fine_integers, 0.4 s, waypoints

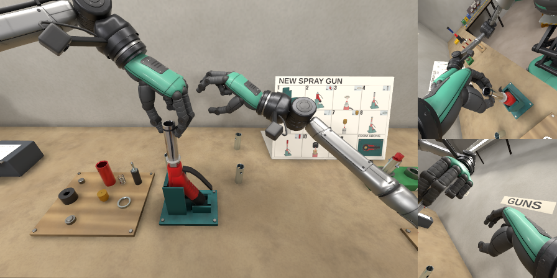R 648 3 1011, 42 76 -49, 25 43 87, 45, tips 15 17 124, 23 77 125, 6 77 125, -10 40 66, -22 39 59. L 512 81 1008, 1 0 -100, 21 98 0, 19, tips 15 -30 124, 24 -68 125, 6 -61 125, -10 -40 66, -21 -39 59. Base. Head 0 22. Camera 202 0 1209, 81 0 -59, 0 -100 0
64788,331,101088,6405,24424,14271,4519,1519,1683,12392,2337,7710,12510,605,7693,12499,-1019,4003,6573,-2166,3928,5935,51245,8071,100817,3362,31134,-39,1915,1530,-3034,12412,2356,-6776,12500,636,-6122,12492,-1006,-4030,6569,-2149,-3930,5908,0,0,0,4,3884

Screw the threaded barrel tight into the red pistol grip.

64747,292,101121,6398,24420,14282,4556,1529,1652,12396,2385,7703,12520,602,7731,12511,-1027,4001,6631,-2068,3883,5961,51069,7814,100814,13922,28056,-32,38,1621,-4467,11958,2229,-5872,12327,602,-5507,12254,-1000,-4025,6045,-1999,-3936,5487,-6,5,1,3,3883
